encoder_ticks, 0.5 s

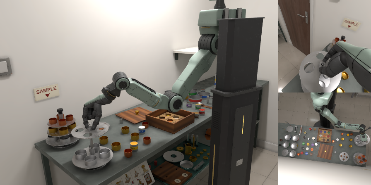R joints -94 39 87 -21 -89 61, 79 738 197, -22 31 -92, 83 56 -1, 10, tips 21 35 149, 21 75 150, 9 54 76, -14 52 67. Torso joints 634. Camera -950 967 657, 86 -42 -28, -44 -89 -4
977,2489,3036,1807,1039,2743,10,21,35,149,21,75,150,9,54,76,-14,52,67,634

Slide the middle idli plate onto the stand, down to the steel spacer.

978,2451,2998,1805,1110,2770,0,22,46,146,22,64,147,9,54,76,-14,52,68,634
